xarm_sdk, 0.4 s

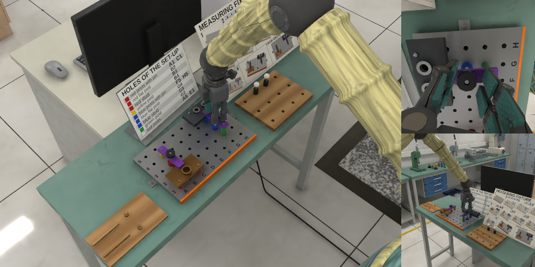R 821 -335 102, -1 0 -100, -94 34 1, 40. Camera 166 344 1212, 45 -42 -79, -71 -71 -3
arm.set_servo_cartesian([821.0, -334.6, 101.6, 179.7, -0.2, -109.7])
arm.set_gripper_position(301)

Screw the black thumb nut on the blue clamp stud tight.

arm.set_servo_cartesian([822.2, -333.9, 102.8, 179.8, 0.0, -59.7])
